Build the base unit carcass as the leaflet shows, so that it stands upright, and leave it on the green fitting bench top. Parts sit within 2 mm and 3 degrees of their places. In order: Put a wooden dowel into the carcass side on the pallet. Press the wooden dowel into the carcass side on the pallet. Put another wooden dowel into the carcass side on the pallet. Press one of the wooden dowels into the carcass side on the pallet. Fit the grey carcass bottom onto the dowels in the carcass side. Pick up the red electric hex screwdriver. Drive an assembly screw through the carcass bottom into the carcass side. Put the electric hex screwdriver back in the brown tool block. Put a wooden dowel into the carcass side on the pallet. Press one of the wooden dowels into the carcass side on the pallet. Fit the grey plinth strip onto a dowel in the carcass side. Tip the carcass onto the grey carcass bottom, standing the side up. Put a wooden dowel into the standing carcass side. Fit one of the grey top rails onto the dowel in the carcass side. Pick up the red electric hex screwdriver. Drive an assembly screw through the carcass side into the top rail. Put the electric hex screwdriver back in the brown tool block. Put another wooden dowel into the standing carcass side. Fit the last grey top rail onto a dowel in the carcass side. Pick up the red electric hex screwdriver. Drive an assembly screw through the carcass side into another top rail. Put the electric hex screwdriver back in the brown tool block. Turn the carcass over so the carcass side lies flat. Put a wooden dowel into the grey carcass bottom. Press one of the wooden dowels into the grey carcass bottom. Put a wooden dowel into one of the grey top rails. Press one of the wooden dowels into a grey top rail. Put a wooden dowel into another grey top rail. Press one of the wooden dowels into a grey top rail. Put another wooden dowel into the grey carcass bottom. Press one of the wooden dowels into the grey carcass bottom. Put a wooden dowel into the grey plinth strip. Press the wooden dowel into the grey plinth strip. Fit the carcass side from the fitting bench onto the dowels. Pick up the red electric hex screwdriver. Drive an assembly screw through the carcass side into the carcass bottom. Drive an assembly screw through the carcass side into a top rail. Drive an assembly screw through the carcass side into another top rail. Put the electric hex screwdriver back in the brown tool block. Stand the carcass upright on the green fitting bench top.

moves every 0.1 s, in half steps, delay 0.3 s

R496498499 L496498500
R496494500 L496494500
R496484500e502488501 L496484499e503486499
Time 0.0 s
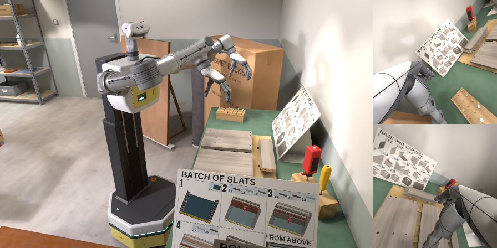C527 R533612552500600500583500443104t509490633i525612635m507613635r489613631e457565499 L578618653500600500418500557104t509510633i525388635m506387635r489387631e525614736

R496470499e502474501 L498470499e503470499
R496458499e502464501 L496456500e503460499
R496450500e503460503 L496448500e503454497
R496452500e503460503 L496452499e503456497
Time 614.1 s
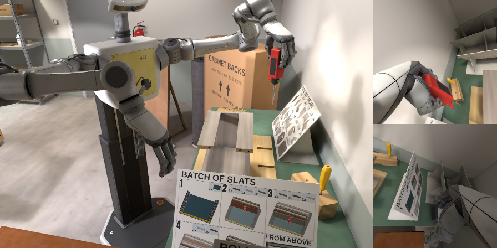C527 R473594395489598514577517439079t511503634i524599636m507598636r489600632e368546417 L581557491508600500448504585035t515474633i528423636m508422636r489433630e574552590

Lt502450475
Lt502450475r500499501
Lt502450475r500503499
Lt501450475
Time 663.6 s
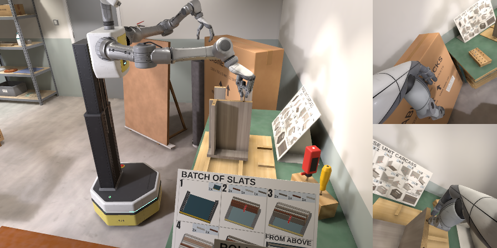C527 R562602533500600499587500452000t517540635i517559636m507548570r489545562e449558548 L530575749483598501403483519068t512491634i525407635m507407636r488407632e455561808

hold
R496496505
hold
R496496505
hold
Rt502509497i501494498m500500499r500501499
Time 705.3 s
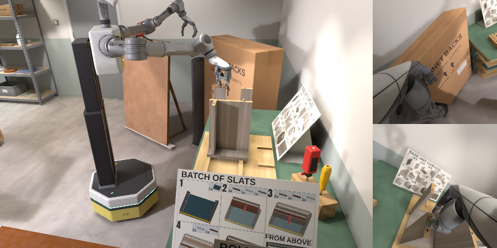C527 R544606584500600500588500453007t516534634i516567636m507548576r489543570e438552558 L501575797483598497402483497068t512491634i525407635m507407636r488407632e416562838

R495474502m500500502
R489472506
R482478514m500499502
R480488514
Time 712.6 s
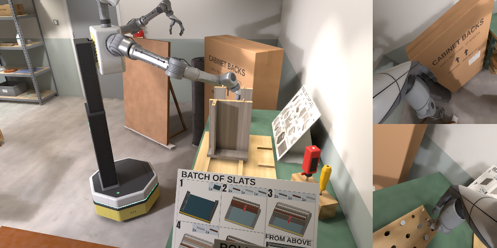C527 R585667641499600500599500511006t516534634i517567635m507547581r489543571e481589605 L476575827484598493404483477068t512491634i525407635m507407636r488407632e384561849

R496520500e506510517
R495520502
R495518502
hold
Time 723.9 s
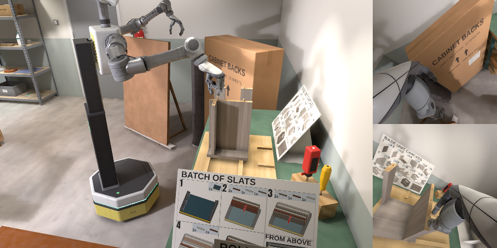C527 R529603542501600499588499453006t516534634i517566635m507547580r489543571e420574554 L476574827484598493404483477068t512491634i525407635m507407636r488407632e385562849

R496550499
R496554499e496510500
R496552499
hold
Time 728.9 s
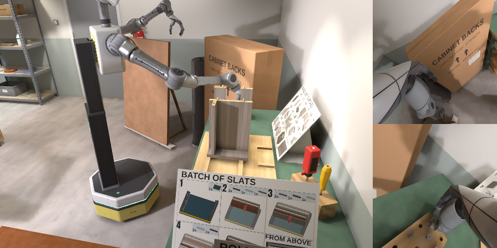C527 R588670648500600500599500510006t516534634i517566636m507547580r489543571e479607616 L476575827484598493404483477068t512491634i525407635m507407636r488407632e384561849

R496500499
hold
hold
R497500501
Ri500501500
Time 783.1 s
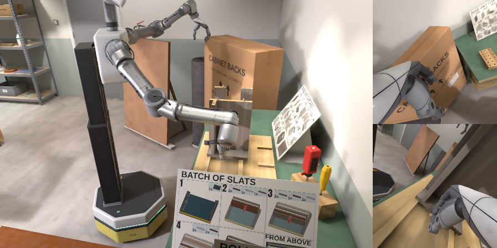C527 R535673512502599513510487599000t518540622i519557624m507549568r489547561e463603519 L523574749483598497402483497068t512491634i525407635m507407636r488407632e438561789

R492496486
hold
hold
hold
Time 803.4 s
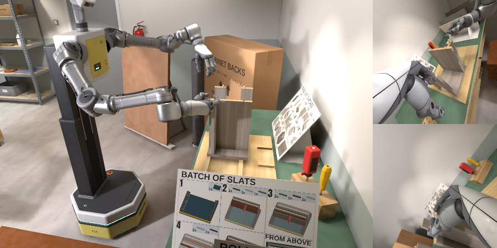C527 R523599524546492588588515455008t517534623i518568624m507547580r489543571e392599517 L520596608500600500439500579068t512491634i525407635m507407636r488407632e464574703

Rt493464507i499536504
Rt495471501
Ri501511498
Rt499494499i500503500
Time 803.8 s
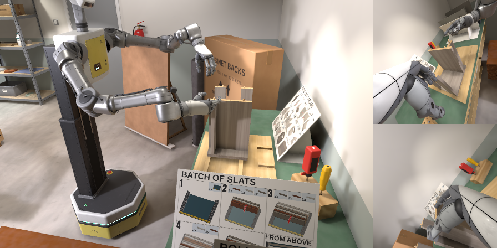C527 R523599523546492588588515455053t511506635i516602636m507547580r489543571e392599517 L520596608500600500439500579068t512491634i525407635m507407636r488407632e464574703

Rt500498499
hold
Rt500499500
R499496504494498500500t501505501i500497501
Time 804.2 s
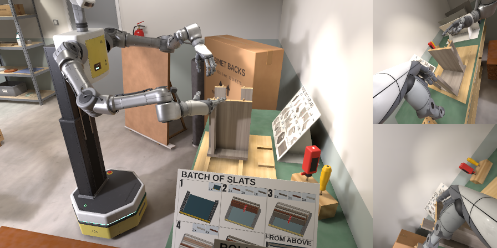C527 R523599523546492588588515455073t509491633i516613634m507547580r489543571e392599517 L520596608500600500439500579068t512491634i525407635m507407636r488407632e464574703

R498492506482494502500t501509501i500494501
R499486508471490502500t502512501i500491501
R499484508463486503500t502511500i500490500
R499482508458484503500t502510500i500490500
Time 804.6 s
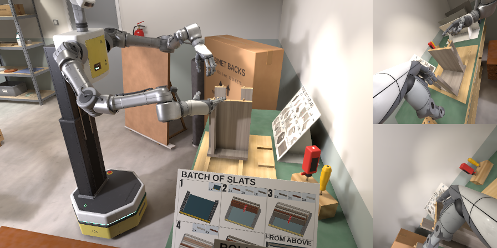C527 R523599524544498590589512456067t509495634i516609635m507547580r489543571e393598517 L520596608500600500439500579068t512491634i525407635m507407636r488407632e464574703

R500482511455482504500t502510500i500490500
R500482511455482504500t502510500i500490500
R499480513454484502500t502511500i500489500
R498482512454484502500t502510500i500489500e535448509
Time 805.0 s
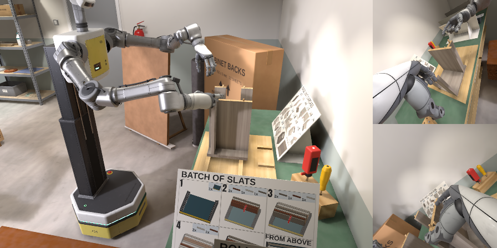C527 R523597525533526591594502465047t512508634i516596636m507547580r489543571e398589517 L520596608500600500439500579068t512491634i525407635m507407636r488407632e464574703

R497482514455484504500t501509500i500489500
R499482514455484504500t501508500i500489500
R499482514454482503500t501507500i500489500
R501484515454482503500t501507500i500489500
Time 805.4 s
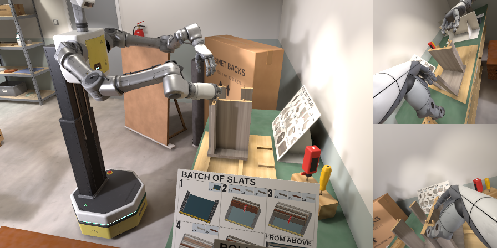C527 R523595526522556580597494478028t514521634i516582636m507547580r489543571e403578517 L520596608500600500439500579068t512491634i525407635m507407636r488407632e464574703

R500484517454484502500t501509500i500494500
R498486516456484502500t500502500
R497486514455484504500t501511497i502486496m500500499r500500499
R497486518455482504500t500499500i500498500m500500501r499500500
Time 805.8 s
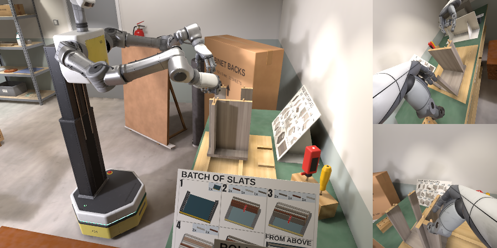C527 R523594528511580559599491494013t515529634i516570636m507547580r489543571e407570520 L520596608500600500439500579068t512491634i525407635m507407636r488407632e464574703

R499486519456482502500t500502500i499500500m500500501r500500501
R499488519456484502500t500507498i501494498m500500499r500500499e521470519
R498490516456484502500t500498501i500502501m500499500r501500500
R497496514463486503500t500498501i500502501
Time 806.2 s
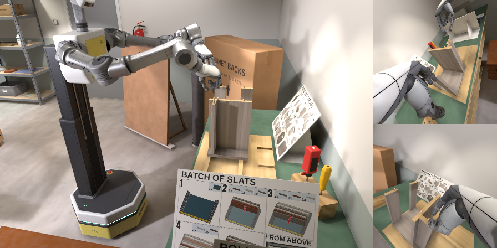C527 R523592529503595530599494509007t516533634i517565635m507547580r489543571e411564522 L520596608500600500439500579068t512491634i525407635m507407636r488407632e464574703

R496514511473490503500t500508498i501494498m500500499r500500499
R497528507485494501500t500500501i499502500m500501500r500500501
R498534506494498500500
R496528505m500500501r500500501
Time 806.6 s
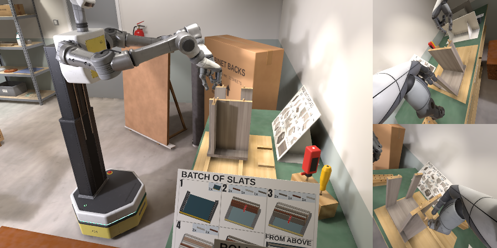C527 R523593531500600503598500520003t516535634i517563635m507547580r490543571e412560524 L520596608500600500439500579068t512491634i525407635m507407636r488407632e464574703

R496512505t500498500
hold
Ri500501500
hold
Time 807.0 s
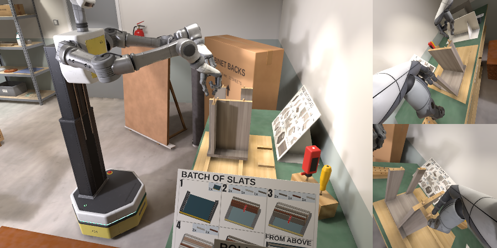C527 R523599531500600500598500521006t516535635i517565635m507547580r490543572e412563523 L520596608500600500439500579068t512491634i525407635m507407636r488407632e464574703

R499500504
R499508502
R499512504
R499512504
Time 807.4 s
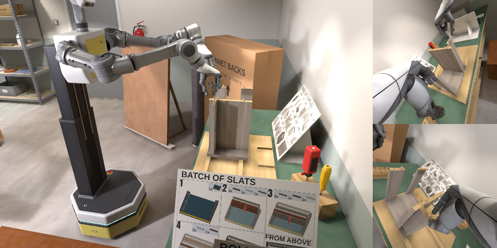C527 R523599531500600500598500521006t516535634i517566635m507547580r489543572e412564523 L520596608500600500439500579068t512491634i525407635m507407636r488407632e464574703

R497512503
R496518505
R497526503i499502501
R497532503
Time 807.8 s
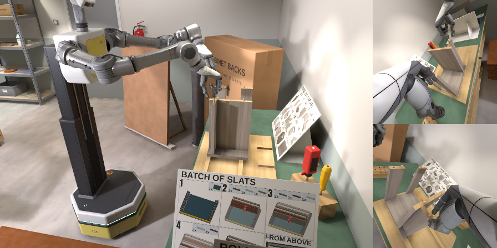C527 R524601531500600500598500521005t516535634i517565635m507547580r489543572e412565523 L520596608500600500439500579068t512491634i525407635m507407636r488407632e464574703

R497538501i499503501
R497544501i499504501
R496550500i499506502
R496554500
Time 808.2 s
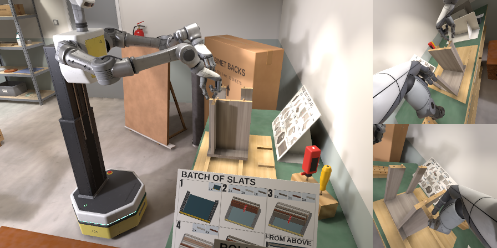C527 R524603531502600500598498521004t516535634i517563634m507547580r489543572e411567523 L519596609500600500439500579068t512491634i525407635m507407636r488407632e464574703

R494556498i498510503
Ri498512503
R497502501i498510502
L493494506
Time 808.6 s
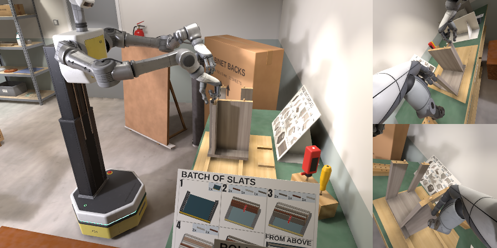C527 R523611531500600500598500521004t516535634i517563635m507547580r489543572e411571524 L520597608500600500439500579068t512491634i525407635m507407636r488407632e464574702

hold
hold
Ri500502500
R497496503
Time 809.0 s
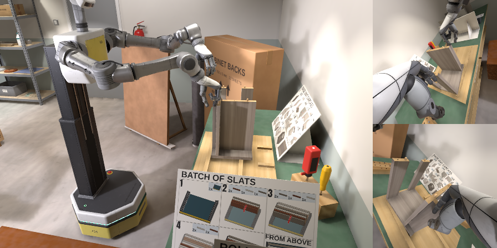C527 R523612531500600500598500521008t516535634i516570637m507547580r489543572e411571523 L520596608500600500439500579068t512491634i525407635m507407636r488407632e464574703

R489492506i500501500
R484480507
R487466506i500498499
R492454503i500497499
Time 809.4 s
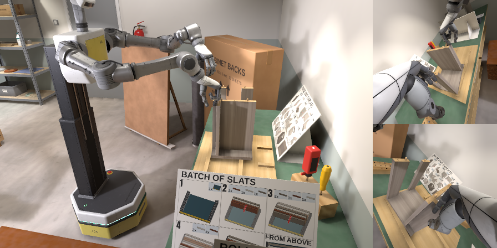C527 R523611531500600500598500521008t516535634i516571636m507547580r489543572e410571522 L520596608500600500439500579068t512491634i525407635m507407636r488407632e464574703

R499448504i500497499e513470511
R503450503i500498500
R504456501
R501470503
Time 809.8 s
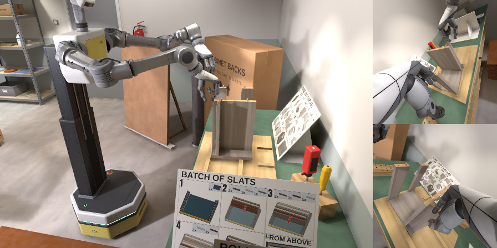C527 R521603531500600500598500521007t516535634i516568635m507547580r489543572e410566521 L520596608500600500439500579068t512491634i525407635m507407636r488407632e464574703

R499484502
hold
hold
hold
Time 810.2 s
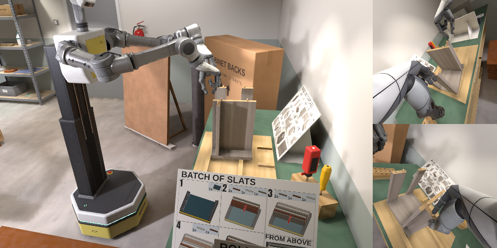C527 R522596531500600500598500521006t516535634i517567636m507547580r489543572e411562523 L520596608500600500439500579068t512491634i525407635m507407636r488407632e464574703

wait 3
R498498506
hold
R497498503
hold
hold
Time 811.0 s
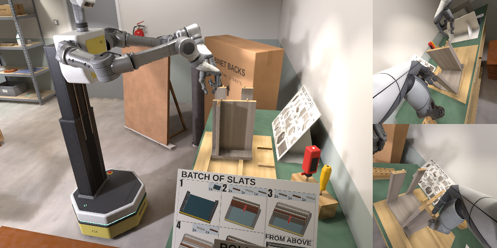C527 R523596531500600500598500521006t516535634i517567636m507547580r489543572e411562523 L520596608500600500439500579068t512491634i525407635m507407636r488407632e464574703

R502500501500506500500
R507502498500514500500
R511504500500518500500
R511504498498518499500
R511504498498518499500
R511504498500518500500
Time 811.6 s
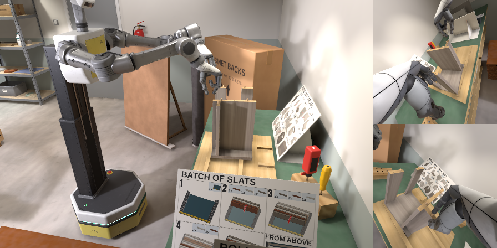C527 R524597530500600500599500514006t516535634i517567636m507547580r489543572e412563524 L520596608500600500439500579068t512491634i525407635m507407636r488407632e464574703

R509506499500516500500
R506510500498514499500
R504516501
R499518502
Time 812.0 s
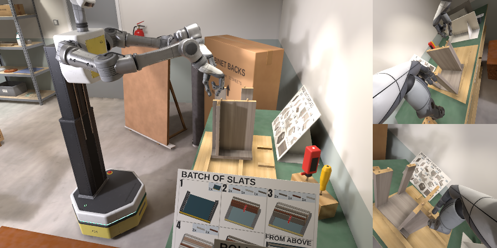C527 R527599529499600500600501501006t516535634i517567636m507547580r489543572e415563526 L520596608500600500439500579068t512491634i525407635m507407636r488407632e464574703

R497512503
R495502502501502498500
hold
hold
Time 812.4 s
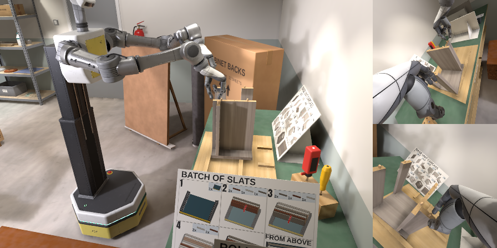C527 R528603529499600500600501496006t516535634i517567636m507547580r489543572e415565527 L520596608500600500439500579068t512491634i525407635m507407636r488407632e464574703

R498502506
R498508506
R496510505
R496510505
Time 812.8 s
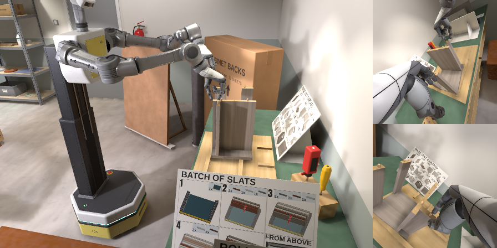C527 R528603529500600500600500495006t516535634i517567636m507547580r489543572e415566526 L520596608500600500439500579068t512491634i525407635m507407636r488407632e464574703

R497516503499500502500
R497522503
R497526503i500501500
R497532503
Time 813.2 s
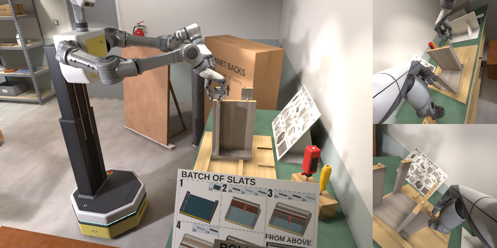C527 R528604529501600500600499495006t516535634i517566635m507547580r489543572e415567526 L519596608500600500439500579068t512491634i525407635m507407636r488407632e464574703

R497536503i500502501
R497538503
Ri499504502
R494538504i499505502
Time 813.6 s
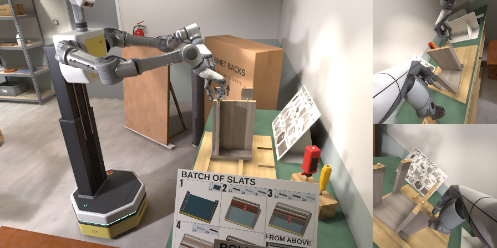C527 R528604529502600500600498495005t516535634i517564634m507547580r489543572e415568527 L519596609500600500439500579068t512491634i525407635m507407636r488407632e464574703

Ri499506502
hold
Ri499507503
R497542503
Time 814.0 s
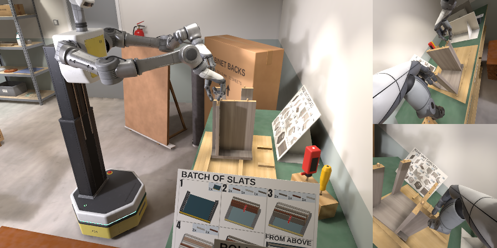C527 R528604529503600500600497495005t516535634i517564634m507547580r489543572e414568527 L519596609500600500439500579068t512491634i525407635m507407636r488407632e464574702

R497546503
R495550502i499508503
R495554502i499509502
R495550502i499508502
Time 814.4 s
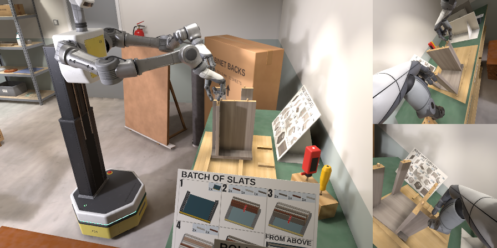C527 R529604529503600500600497495005t516535634i517564635m507547580r489543572e415568527 L519596609500600500439500579068t512491634i525407635m507407636r488407632e464574702

R495552502
Ri499509502
hold
Ri499510503
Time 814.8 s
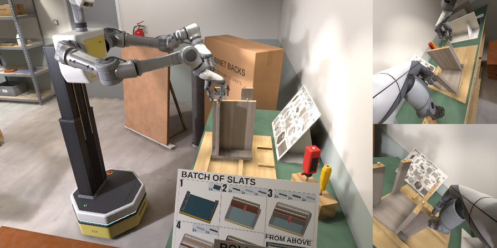C527 R529605529504600499600496495005t516535634i517565635m507547580r489543572e414569527 L519596609500600500439500579068t512491634i525407635m507407636r488407632e464574702

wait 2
R495536502i498511503
R495522502i498511503e508494507
R496508500
R496494500
